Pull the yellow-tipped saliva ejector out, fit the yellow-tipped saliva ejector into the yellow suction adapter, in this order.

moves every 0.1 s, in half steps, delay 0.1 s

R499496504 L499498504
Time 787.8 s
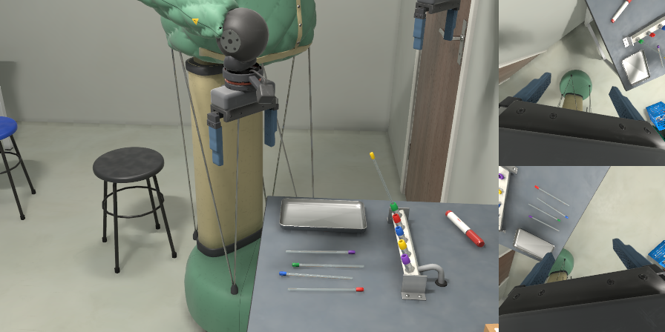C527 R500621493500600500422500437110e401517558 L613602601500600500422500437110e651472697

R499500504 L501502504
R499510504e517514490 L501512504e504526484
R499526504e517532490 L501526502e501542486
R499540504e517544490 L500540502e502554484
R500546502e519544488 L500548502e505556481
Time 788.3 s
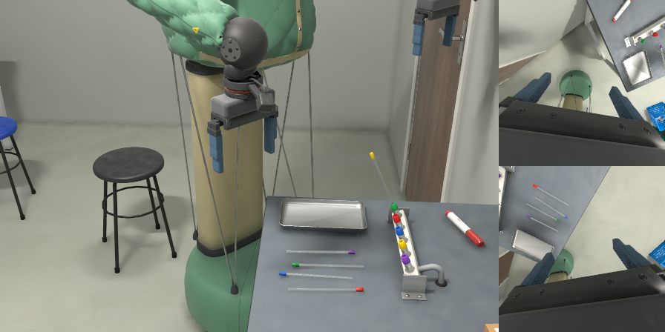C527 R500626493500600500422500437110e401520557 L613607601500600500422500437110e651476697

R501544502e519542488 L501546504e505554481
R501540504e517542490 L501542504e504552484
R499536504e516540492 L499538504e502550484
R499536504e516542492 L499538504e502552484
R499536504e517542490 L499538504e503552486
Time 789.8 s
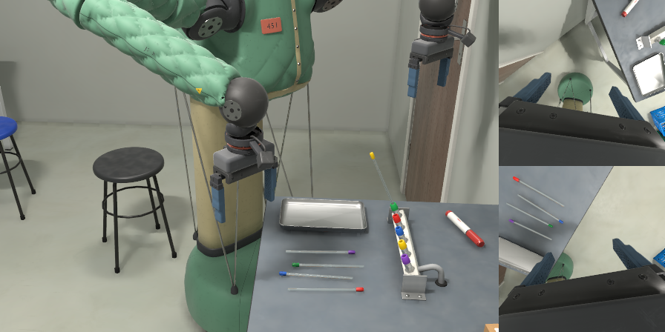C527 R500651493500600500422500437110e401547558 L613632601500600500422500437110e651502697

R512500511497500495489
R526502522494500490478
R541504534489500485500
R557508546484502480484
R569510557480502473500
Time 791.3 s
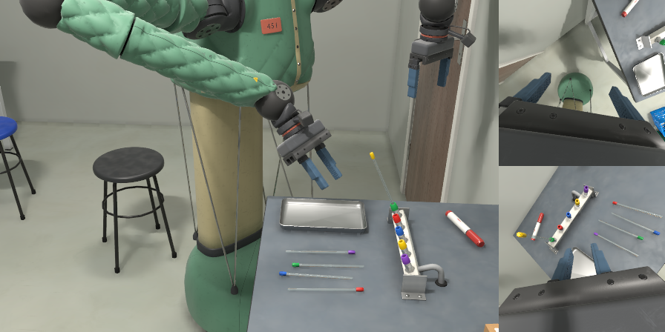C527 R549659533558570458427520434035e404560551 L613632601500600500422500437110e651502697

R586518555477500466500e614528444
R583522540481500469500e623524449
R578528525482500473500e634516453
R560526508488500483500e616506468
R537520498e582500484
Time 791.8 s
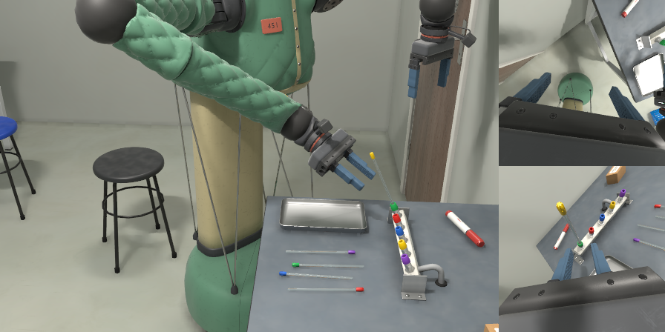C527 R570666543572544447433526430035e434564538 L613632601500600500422500437110e651502697

R519512496499500498500e551496491
Re528498496 L497496503
hold
hold
hold
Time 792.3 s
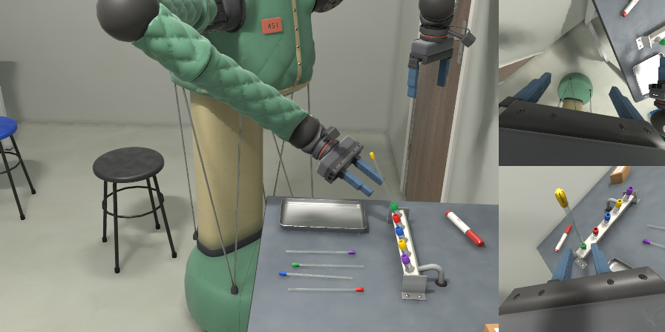C527 R574668542573542446434526430035e444563536 L613632601500600500422500437110e651502697

R501498502 L501498502
hold
hold
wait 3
R499494504
R499494506
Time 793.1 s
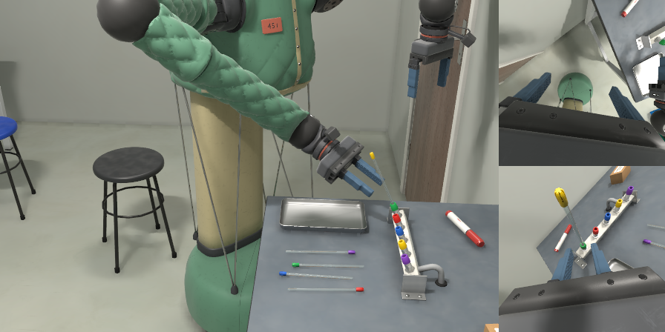C527 R574668542573542446433526430035e445563536 L613632601500600500422500437110e651502697

hold
hold
hold
R509502496500500498496e522500495
R519506490499500498492e538500495
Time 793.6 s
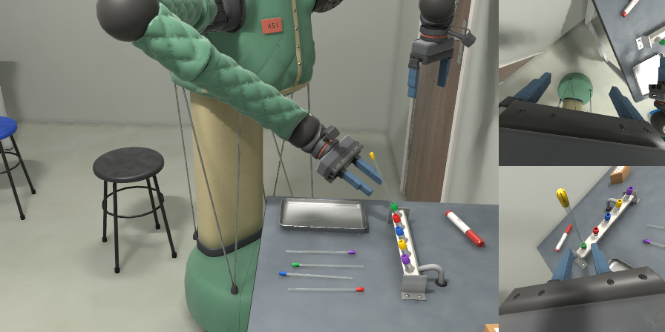C527 R574668542573542446433527430035e444563536 L613632601500600500422500437110e651502697

R526510486e553494494
R529514480500500500492e561490496
R526510484e554490496
R519508490e544496498
R509502496e529500499
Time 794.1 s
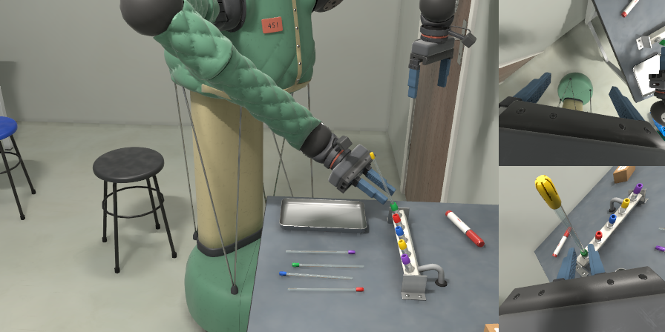C527 R581672537574542447434527430023e456560535 L613632601500600500422500437110e651502696

Re516502500
hold
R500496502500500500478
hold
hold
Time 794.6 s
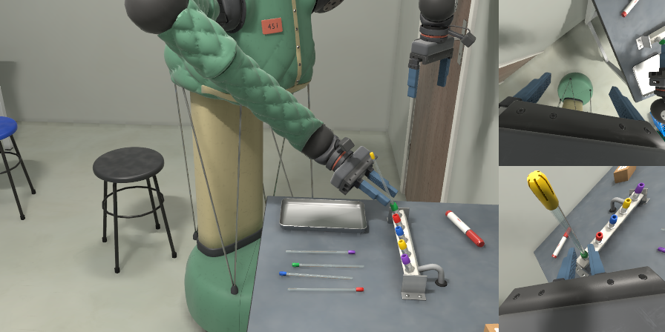C527 R582672537574542447434527430017e458559535 L613632601500600500422500437110e651502697

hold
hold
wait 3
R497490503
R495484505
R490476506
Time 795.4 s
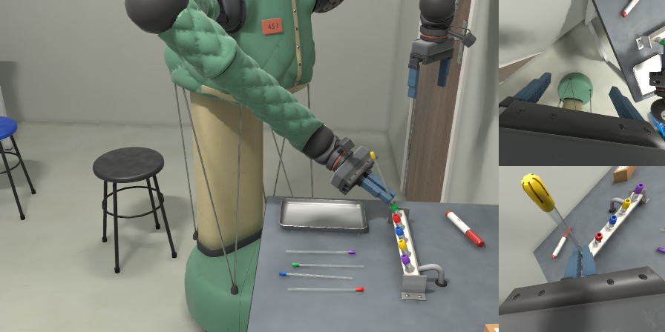C527 R582672537573542447434527430006e458559536 L613632601500600500422500437110e651502697

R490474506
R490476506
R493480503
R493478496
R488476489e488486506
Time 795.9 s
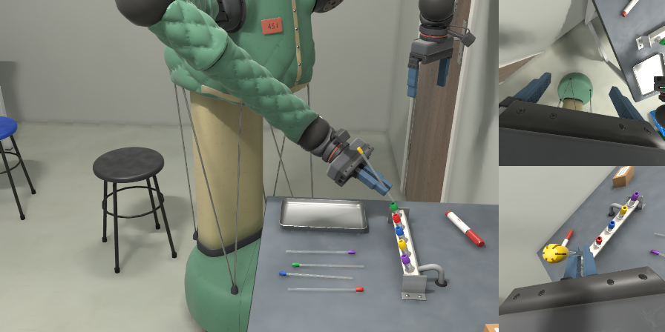C527 R579667537574541447434527430006e453556537 L613632601500600500422500437110e651502697

R490480473
R492488455
R492496439
R491496426e482508500
R490496420e485508501
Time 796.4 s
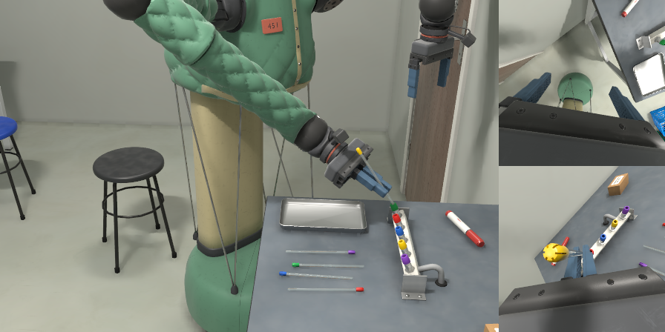C527 R577663527574542447434527430006e446554538 L613632601500600500422500437110e651502696

R491494418e488510499
R491494434 L501498504
R494494447
R497496462
R497496470
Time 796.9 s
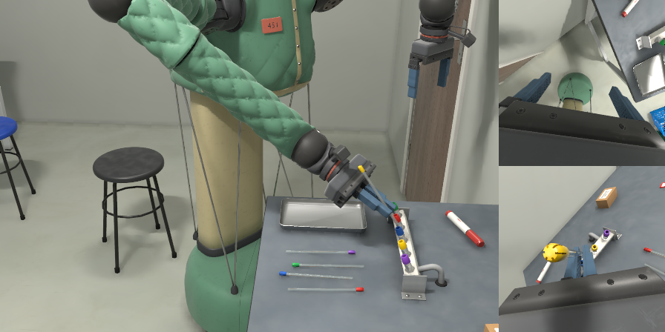C527 R574663507574542447434527430006e440555539 L613632601500600500422500437110e651502696

R497496479
R498498483
R502502490
R505506495
R504504499
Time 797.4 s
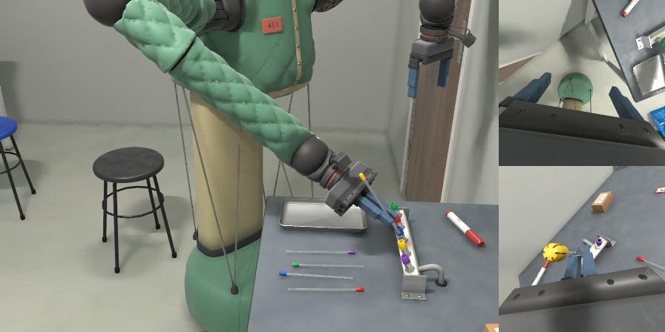C527 R574664500574542447434527430006e438557539 L613632601500600500422500437110e651502697

hold
hold
hold
hold
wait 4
R501498502503498505500
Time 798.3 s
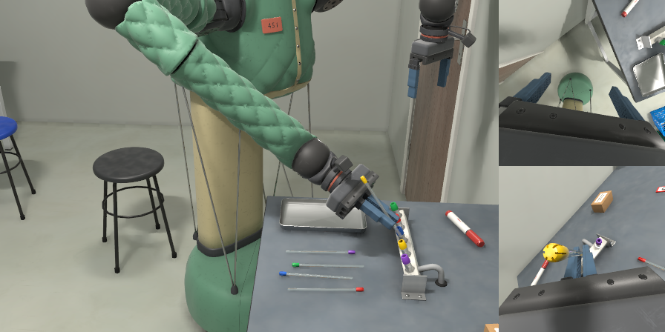C527 R574665500574542447434527430006e439557538 L613632601500600500422500437110e651502697

R502500500510496511500e536470502
R504502501515494516500
R506502501514494518500
R504500499513496515500
R502500499511496513500e536476502
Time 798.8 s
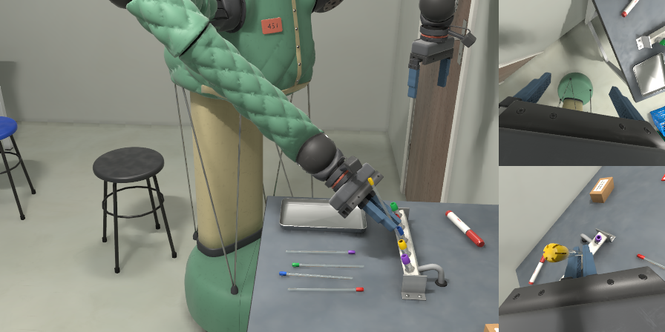C527 R575666499570555455434527430006e446548540 L613632601500600500422500437110e651502697

hold
hold
hold
hold
hold
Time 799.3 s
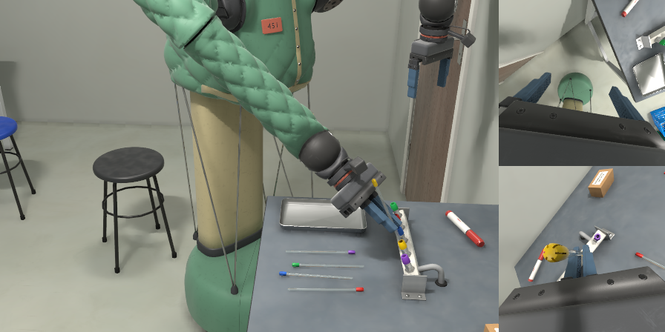C527 R575667499569559458434527430006e449544541 L613632601500600500422500437110e651502697

hold
hold
hold
R501498504
R503500505
R503502503
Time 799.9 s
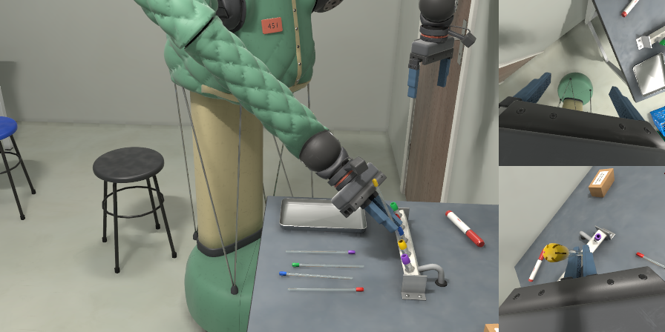C527 R576667499569559458434527430006e449544541 L613632601500600500422500437110e651502697

R503504503
R503504503
R504502501
hold
R501498502
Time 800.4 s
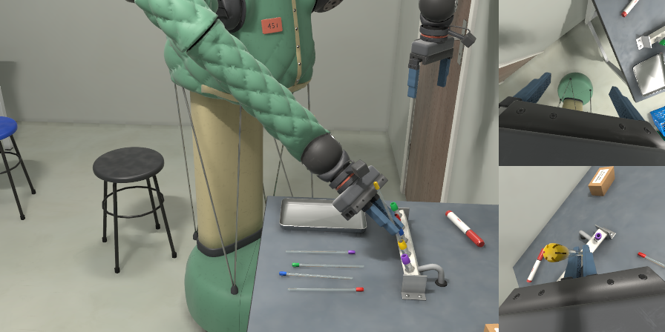C527 R576669499569559458434527430006e450546540 L613632601500600500422500437110e651502697

R501498502
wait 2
R503504503
R506510501
R506512501
R506512501
R506512501
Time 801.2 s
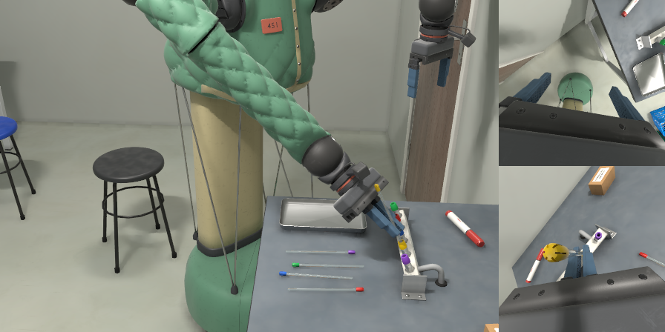C527 R577670499569559458434527430006e451547540 L613632601500600500422500437110e651502697

hold
hold
R501500502
R500496502
R500494502
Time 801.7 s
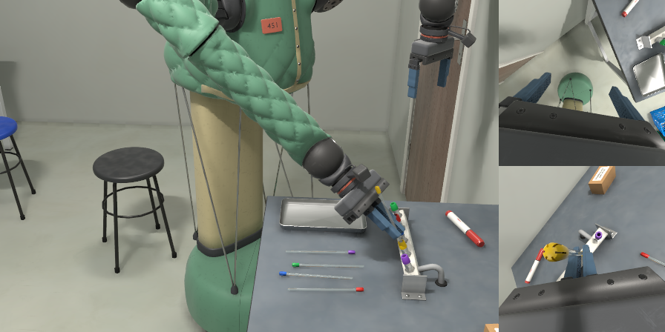C527 R577671499569559458434527430006e451549539 L613632601500600500422500437110e651502696

hold
hold
hold
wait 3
R500496502500500500528
hold
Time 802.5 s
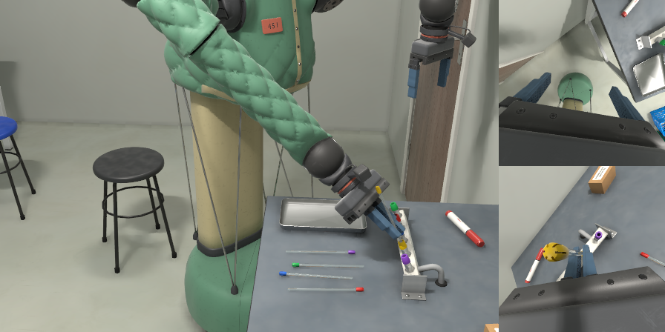C527 R577671499569560458434527430006e451548540 L613632601500600500422500437110e651502697

hold
hold
R499496504
R491490510
R480480516498500500526
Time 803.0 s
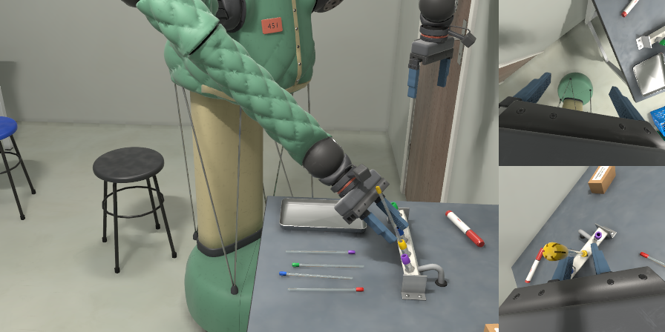C527 R577670499569560458434527430034e451548540 L613632601500600500422500437110e651502697

R465466525e481480510
R453456534500500500530e471468518
R442446544
R435444548500500500529
R440448547
